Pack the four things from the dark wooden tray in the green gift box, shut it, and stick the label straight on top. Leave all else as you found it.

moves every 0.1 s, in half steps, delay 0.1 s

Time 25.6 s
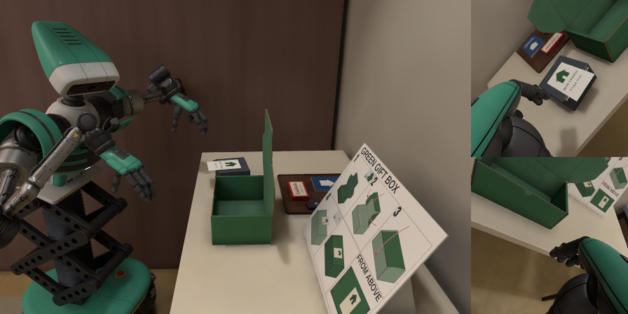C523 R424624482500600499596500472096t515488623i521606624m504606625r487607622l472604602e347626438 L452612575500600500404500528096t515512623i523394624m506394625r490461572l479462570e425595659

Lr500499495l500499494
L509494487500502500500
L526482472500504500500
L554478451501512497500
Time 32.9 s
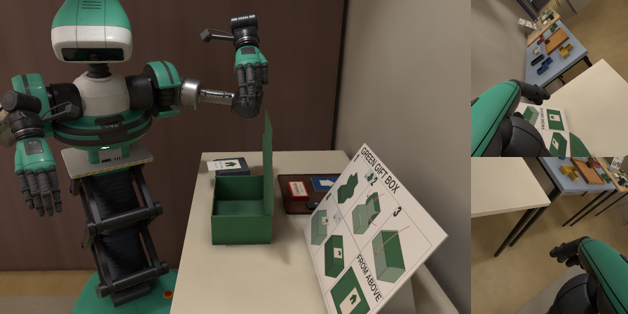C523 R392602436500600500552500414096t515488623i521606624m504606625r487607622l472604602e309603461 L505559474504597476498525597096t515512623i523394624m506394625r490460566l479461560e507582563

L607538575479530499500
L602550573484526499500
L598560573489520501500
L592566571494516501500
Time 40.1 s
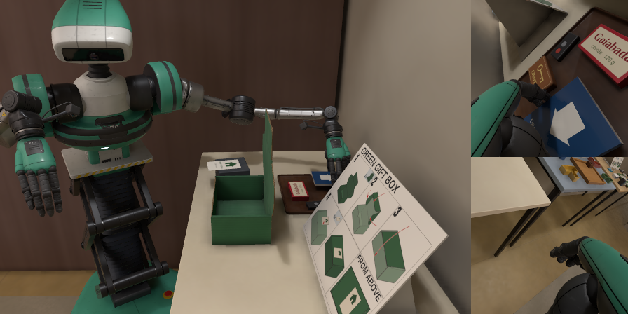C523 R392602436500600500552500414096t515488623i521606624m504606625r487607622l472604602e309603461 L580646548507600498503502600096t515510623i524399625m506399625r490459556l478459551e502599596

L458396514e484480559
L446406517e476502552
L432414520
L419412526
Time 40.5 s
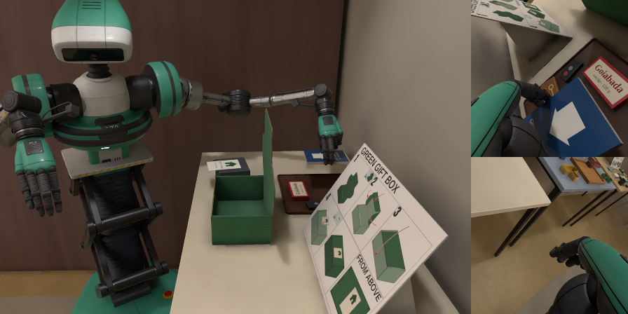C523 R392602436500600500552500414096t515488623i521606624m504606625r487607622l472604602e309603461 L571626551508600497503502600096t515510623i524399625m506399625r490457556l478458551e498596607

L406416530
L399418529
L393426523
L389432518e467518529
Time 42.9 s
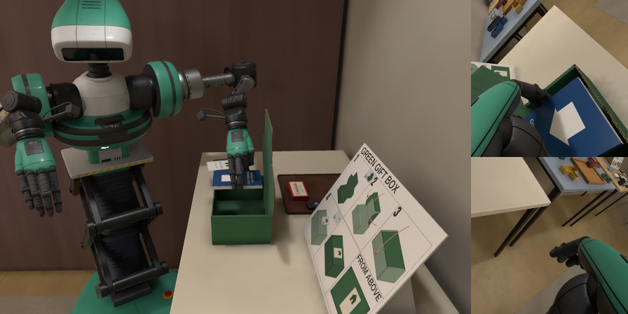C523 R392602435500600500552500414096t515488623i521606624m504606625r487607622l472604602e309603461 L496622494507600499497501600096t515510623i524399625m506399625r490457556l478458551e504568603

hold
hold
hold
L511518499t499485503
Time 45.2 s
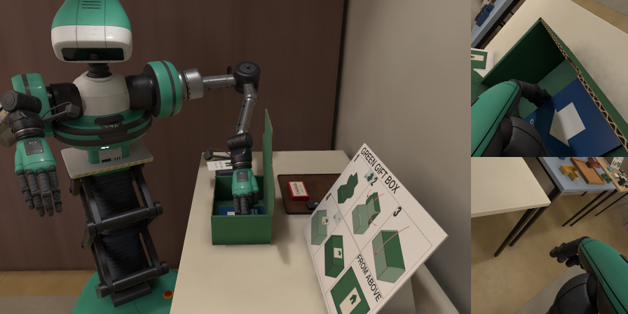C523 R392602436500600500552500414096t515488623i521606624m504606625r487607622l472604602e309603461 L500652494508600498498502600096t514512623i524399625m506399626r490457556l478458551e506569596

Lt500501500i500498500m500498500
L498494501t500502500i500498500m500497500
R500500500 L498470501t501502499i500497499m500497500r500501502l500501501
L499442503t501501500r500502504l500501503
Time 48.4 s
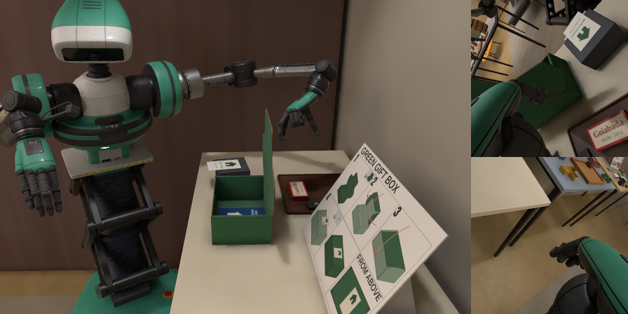C523 R392602436500600500552500414096t515488623i521606624m504606625r487607622l472604602e309603461 L548611536506594467600497509096t515512623i524394624m506394626r490459566l479461560e505565598

L504602494497514504500
L501574497498506501500
L500538500
hold
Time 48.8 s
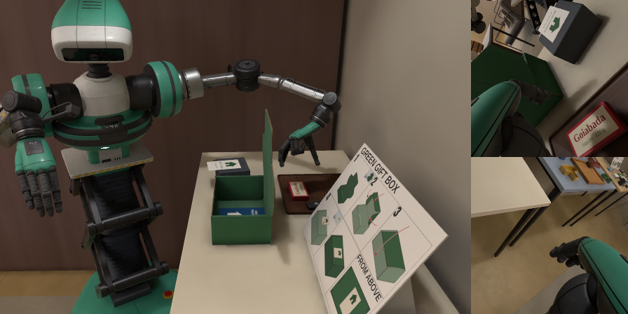C523 R392602436500600500552500414096t515488623i521606624m504606625r487607622l472604602e309603461 L548629535500594466600501501096t515512623i524394624m506394626r490459566l479461560e507566593

hold
hold
L500510500t500497501i500503501m500503500
L500520500t500495501i500505501m500505499
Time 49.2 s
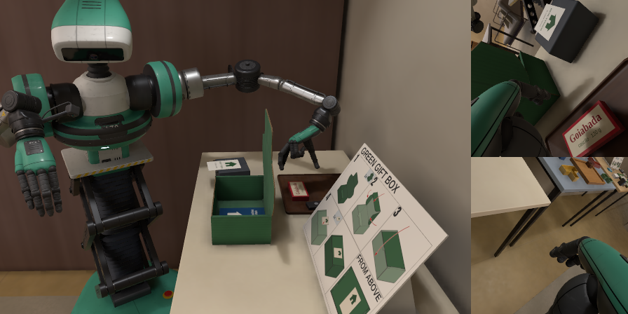C523 R392602436500600500552500414096t515488623i521606624m504606625r487607622l472604602e309603461 L548630535500594466600500500096t515512623i524394624m506394626r490459566l479461560e507566592

L500532500i500505500
L502536499500498500500t500495501i500502500m500505500
L502540499t500494500m500506500
L502538499i500497498m500506500
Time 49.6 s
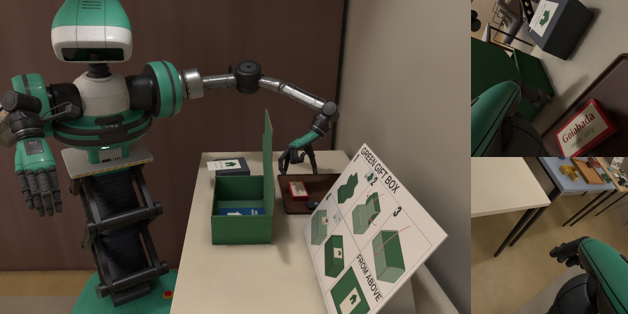C523 R392602436500600500552500414096t515488623i521606624m504606625r487607622l472604602e309603461 L548636535500594466600500501090t515507624i523404627m506399625r490459566l479461560e507567591

L500536500t500496500i500496498m500505500
L500534500t500495500i500496498m500505500
L500528500t500495500i501491497m500505500
L500524500t500495500m500505500
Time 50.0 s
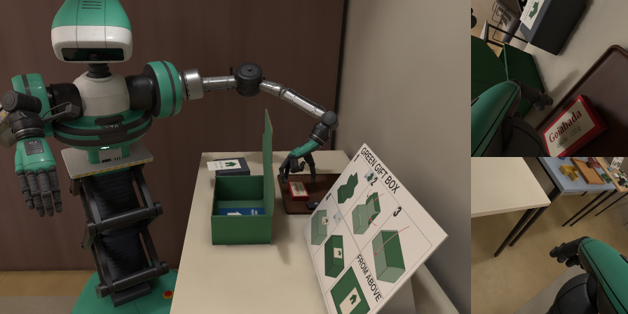C523 R392602436500600500552500414096t515488623i521606624m504606625r487607622l472604602e309603461 L548644535500594466600500501079t515500624i523405627m506407625r490459566l479461560e508569588

L500518500t500495500m500505500
L500516500t500495500m500505500
L500514500t500496500m500505500
L500514500t500496500i500496499m500505500
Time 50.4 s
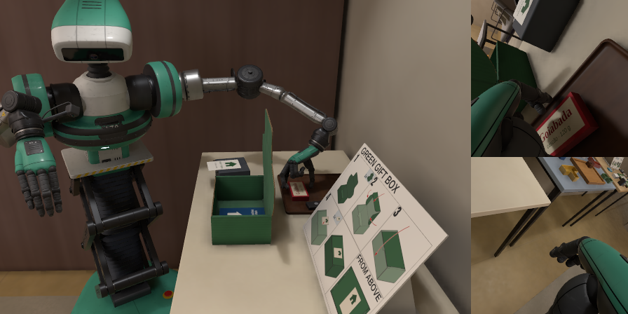C523 R392602436500600500552500414096t515488623i521606624m504606625r487607622l472604602e309603461 L548648535500594466600500501072t515494624i524400626m506413625r490459566l479461560e508571586

Lt500496500m500505500
Lt500496500m500505500
Lt500496500m500499500
Lt500497500
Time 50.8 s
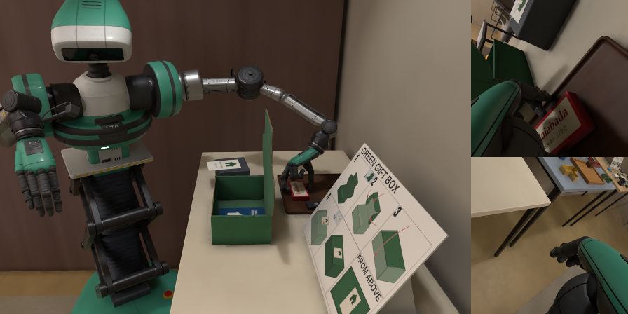C523 R392602436500600500552500414096t515488623i521606624m504606625r487607622l472604602e309603461 L548650534500594466600501501066t515489624i523397625m506419625r490459566l479461560e508571585

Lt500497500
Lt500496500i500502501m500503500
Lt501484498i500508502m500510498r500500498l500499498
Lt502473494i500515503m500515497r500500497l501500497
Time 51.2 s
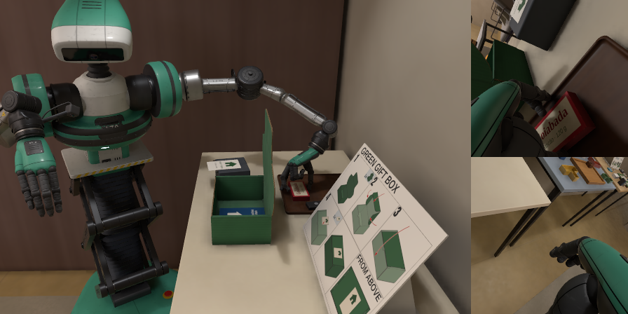C523 R392602436500600500552500414096t515488623i521606624m504606625r487607622l472604602e309603461 L548650534500594466600501501064t515486624i523397625m506417625r490459566l479461560e508571585

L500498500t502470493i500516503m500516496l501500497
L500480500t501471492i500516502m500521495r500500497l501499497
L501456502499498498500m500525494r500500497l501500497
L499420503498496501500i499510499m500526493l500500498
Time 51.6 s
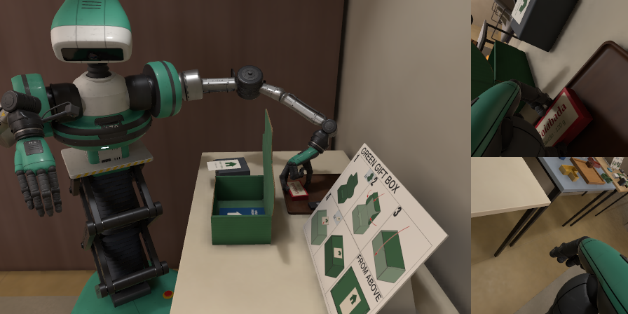C523 R392602436500600500552500414096t515488623i521606624m504606625r487607622l472604602e309603461 L548648535500594466600501501048t517476623i523410628m506417625r490459562l479461556e508571586

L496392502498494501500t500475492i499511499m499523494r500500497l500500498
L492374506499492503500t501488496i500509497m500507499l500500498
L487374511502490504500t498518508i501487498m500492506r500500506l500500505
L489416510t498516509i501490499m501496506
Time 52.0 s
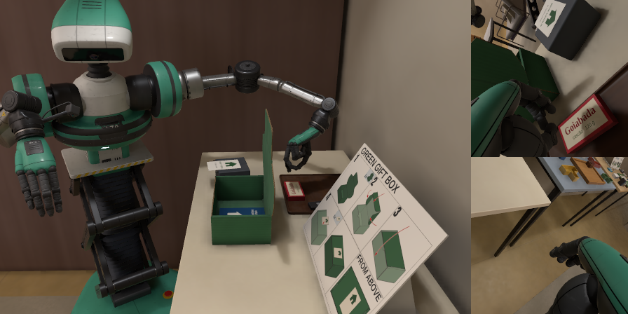C523 R392602436500600500552500414096t515488623i521606624m504606625r487607622l472604602e309603461 L548629535501594465600501505004t517451616i522423626m506441620r490460559l479460553e506567595

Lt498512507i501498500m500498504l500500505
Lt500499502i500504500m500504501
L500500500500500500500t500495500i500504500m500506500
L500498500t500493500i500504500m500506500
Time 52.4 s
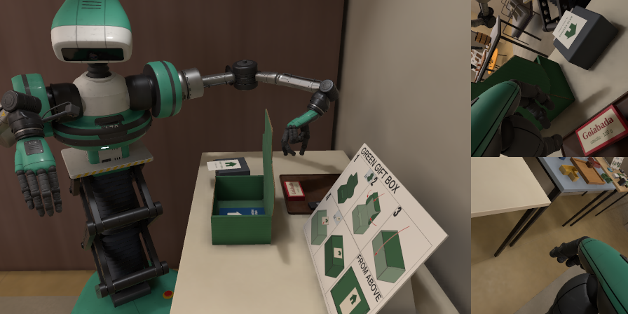C523 R392602436500600500552500414096t515488623i521606624m504606625r487607622l472604602e309603461 L546618536501594466600502508024t515466625i524416626m506438626r490460566l479461559e505567599

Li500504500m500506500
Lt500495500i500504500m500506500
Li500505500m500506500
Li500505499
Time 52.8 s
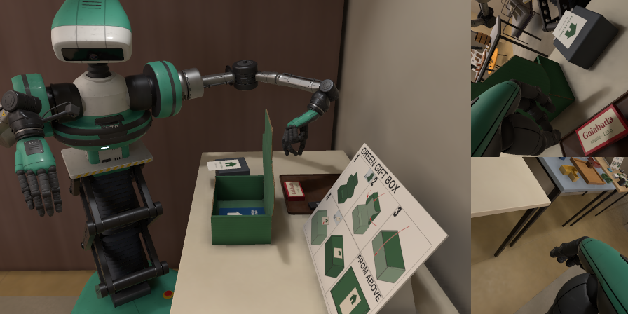C523 R392602436500600500552500414096t515488623i521606624m504606625r487607622l472604602e309603461 L546618537501594466600502508009t515459625i523421626m506447626r490460566l479461559e505567599

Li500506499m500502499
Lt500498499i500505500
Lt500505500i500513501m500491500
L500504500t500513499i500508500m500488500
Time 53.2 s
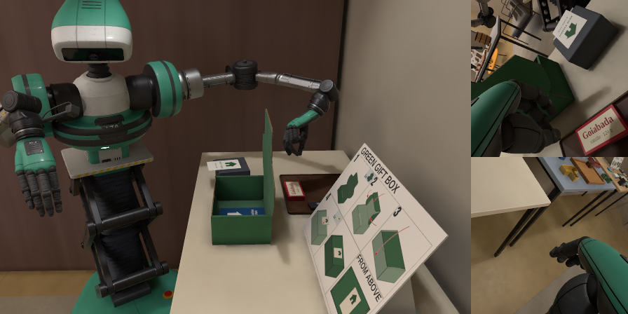C523 R392602436500600500552500414096t515488623i521606624m504606625r487607622l472604602e309603461 L546618536501594466600502508005t515458625i523427625m506448626r490460566l479461559e505567599

L499510498503500501500t500518500i500499500m500484500
L499516498504502500500t500520500i500488500m500483500
L501518497506502499500t500519500i500484500m500481500
L501522497509502500500t500518500i500483500m500481500
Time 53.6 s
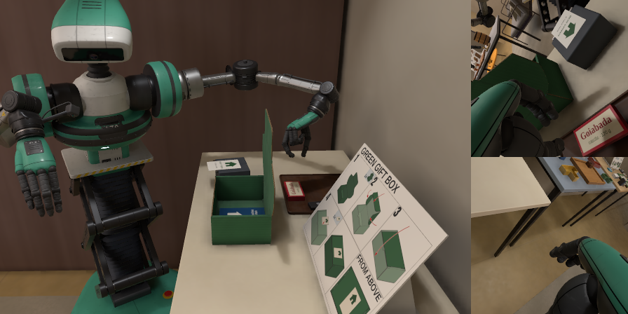C523 R392602436500600500552500414096t515488623i521606624m504606625r487607622l472604602e309603461 L546620536501595467600502508030t515476625i524430626m507431626r490460566l479461559e505566598

L500526496509502500500t500518500i500483500m500482500
L500528496509504500500
L501530497509502500500t500507499m500494499
L501530497509502500500
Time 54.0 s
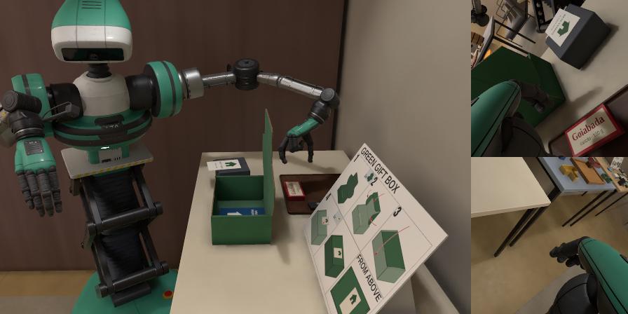C523 R392602436500600500552500414096t515488623i521606624m504606625r487607622l472604602e309603461 L546625536500596473600502506074t515497625i524409626m507408626r490460566l479461559e506565594

L500530496508502498500
L500528496508504498500
L500530496509502500500
L500528496507502501500
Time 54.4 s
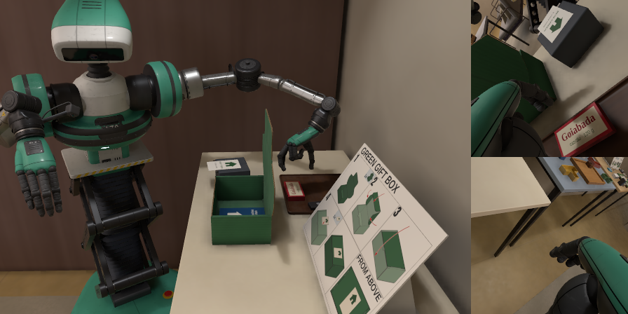C523 R392602436500600500552500414096t515488623i521606624m504606625r487607622l472604602e309603461 L546632535500598479600501504078t515500624i524407626m507407625r490460566l479461559e507565590

L499528498507502501500
L500524500506502499500
L499522498
L499520498502500499500
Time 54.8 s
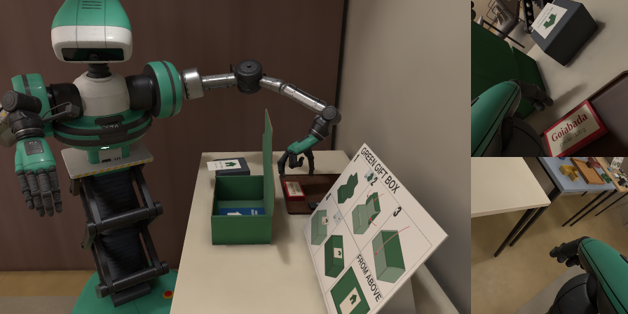C523 R392602436500600500552500414096t515488623i521606624m504606625r487607622l472604602e309603461 L546638535499599485600501503078t515500624i524407626m507407625r490460566l479461559e508566584

L502518499502500499500
L500518500
L500516500
L500516500
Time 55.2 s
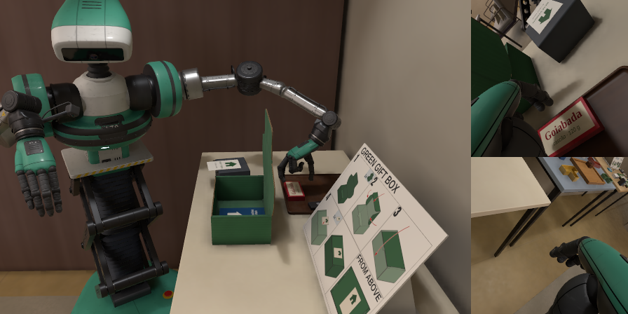C523 R392602436500600500552500414096t515488623i521606624m504606625r487607622l472604602e309603461 L547642535500599486600501503078t515500624i524407626m507407625r490460566l479461559e508567583

L500516500
L499516498
L500514500
L500514500
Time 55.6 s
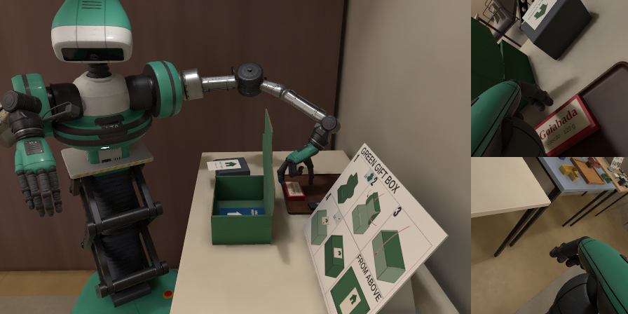C523 R392602436500600500552500414096t515488623i521606624m504606625r487607622l472604602e309603461 L546645535500599486600501503078t515500624i524407626m507407625r490460566l479461559e509568581

L500518500
L498520501
L500520500
L500512500500502500500
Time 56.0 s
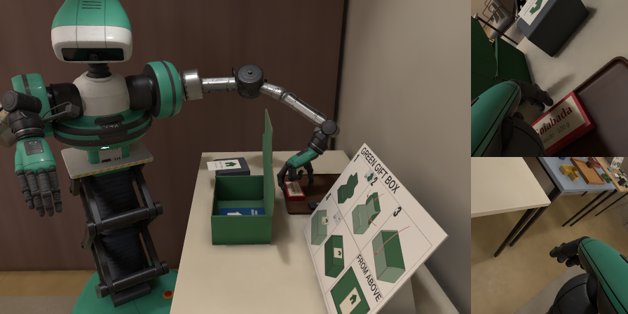C523 R392602436500600500552500414096t515488623i521606624m504606625r487607622l472604602e309603461 L546649535500599486600501503078t515500624i524407626m507407625r490460566l479461559e509569580

hold
hold
L504498500t500496500m500503500
L507496501t500493500i500503499m500505500
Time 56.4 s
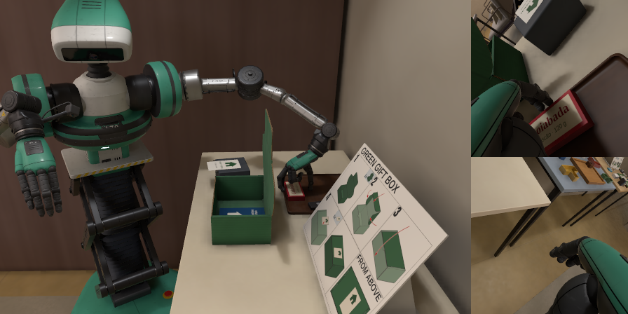C523 R392602436500600500552500414096t515488623i521606624m504606625r487607622l472604602e309603461 L546650535499599486600501502078t515500624i523407626m507407625r490460566l479461559e509570579

L512498501t500493500m500505500
L514500502t500494500i500504500m500500501e501498475
L512504501t500494500i500499500m500499500e500496473
L506506499t500495500e501496479
